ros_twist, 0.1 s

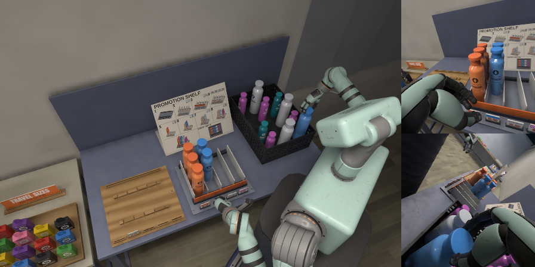R 230 -526 271, 0 -1 -100, 52 86 -1, 38, tips 13 13 105, 20 63 105, 5 63 105. L 290 105 226, 8 -57 -82, -99 -16 1, 13, tips 13 -27 104, 20 -52 106, 6 -52 105. Base. Camera 48 576 1348, 38 -49 -79, -80 -60 -1

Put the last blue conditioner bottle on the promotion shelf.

right_twist: {linear: {x: -0.001, y: 0.002, z: 0.266}, angular: {x: -0.03, y: 0.00, z: 0.09}}
right_gripper: {position: 0.023}
right_thumb: {thumb_x: 0.000, thumb_y: 0.000, thumb_z: 0.000}
right_index: {index_x: 0.000, index_y: 0.000, index_z: 0.000}
right_middle: {middle_x: 0.000, middle_y: 0.000, middle_z: 0.000}
left_twist: {linear: {x: -0.002, y: 0.003, z: 0.000}, angular: {x: 0.00, y: 0.00, z: 0.00}}
left_gripper: {position: 0.012}
left_thumb: {thumb_x: 0.000, thumb_y: 0.000, thumb_z: 0.000}
left_index: {index_x: 0.000, index_y: 0.000, index_z: 0.000}
left_middle: {middle_x: 0.000, middle_y: 0.000, middle_z: 0.000}
cmd_vel: {linear: {x: 0.000, y: 0.000}, angular: {z: 0.00}}
